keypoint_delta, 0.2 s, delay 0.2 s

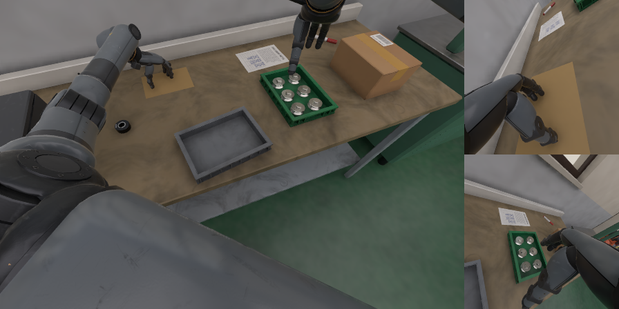R 159 282 446, 0 100 0, 41 0 91, 96, tips 17 -13 122, 29 106 124, 6 107 125, -18 107 121. L -298 551 694, -1 100 1, -66 0 -75, 75, tips 17 -1 124, 28 -92 125, 6 -92 124, -17 -93 121. Camera 1387, 0 86 51, 100 0 0

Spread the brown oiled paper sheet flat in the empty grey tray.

R500500500 L500505483517500483488499514t500500500i500500500m500499500r500500500
